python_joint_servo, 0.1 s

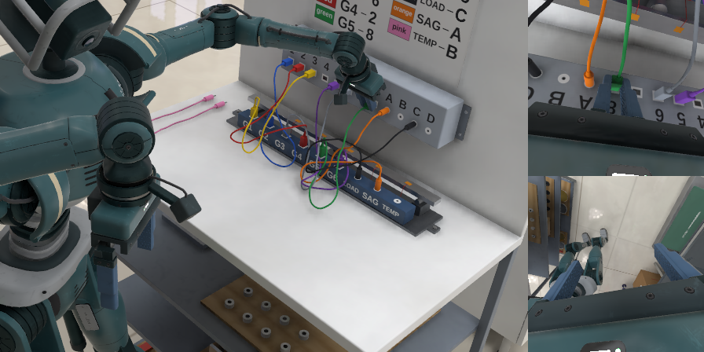R joints 7 122 20 109 -49 102 -153, 310 -368 412, 0 0 -100, 0 -100 0, 110. L joints 83 71 -81 78 56 -80 68, 524 597 199, 27 48 -83, -86 51 1, 15. Torso joints 486. Base. Camera 611 -1077 1090, -16 81 -56, 97 25 8
right.servo_j([0.126, 2.138, 0.354, 1.905, -0.861, 1.783, -2.662])
right.gripper.move(0.110)
left.servo_j([1.452, 1.243, -1.408, 1.369, 0.983, -1.392, 1.191])
left.gripper.move(0.015)
torso.move(0.486)
base.move(0.000, 0.000, 0.000)

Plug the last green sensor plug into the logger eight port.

right.servo_j([0.119, 2.144, 0.358, 1.904, -0.858, 1.779, -2.660])
left.servo_j([1.449, 1.237, -1.408, 1.338, 0.970, -1.367, 1.178])
left.gripper.move(0.000)
